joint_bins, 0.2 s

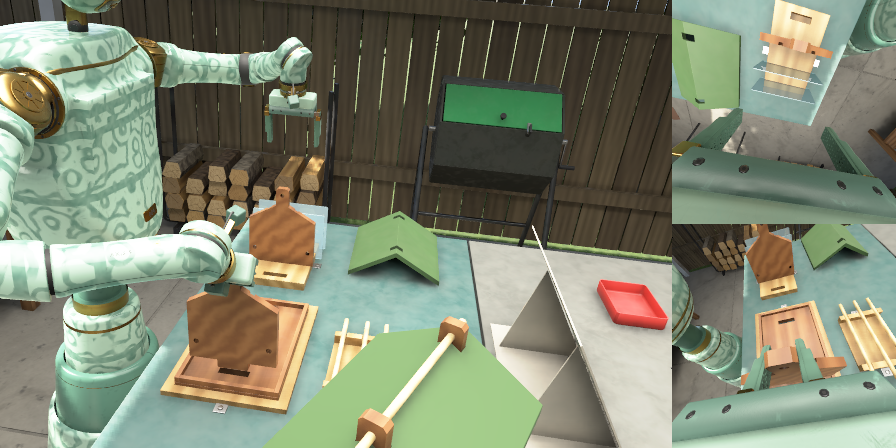R joints 38 63 -47 104 -90 76 -89, 404 -217 1073, 0 76 -65, 100 0 0, 32. L joints 76 57 -62 117 144 -149 -154, 399 300 1180, 0 14 -99, -100 1 0, 110. Torso joints 466. Base. Camera 672 -1056 1608, -10 90 -43, 99 14 6

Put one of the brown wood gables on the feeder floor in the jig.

127 127 127 127 128 127 128 50 128 128 128 128 128 128 128 255 128 128 128 128
